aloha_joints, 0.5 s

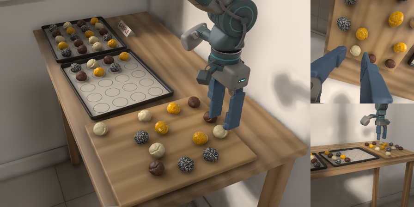R joints 6 73 55 0 52 -10, 748 -79 66, -1 0 -100, -8 100 0, 43. Torso joints 267. Camera 353 -584 555, 34 73 -59, 91 -42 0
[0.108, 1.268, 0.962, -0.004, 0.916, -0.181, 0.47, 0.267]

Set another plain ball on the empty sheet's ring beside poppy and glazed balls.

[0.111, 1.325, 0.929, -0.004, 0.891, -0.183, 0.47, 0.267]
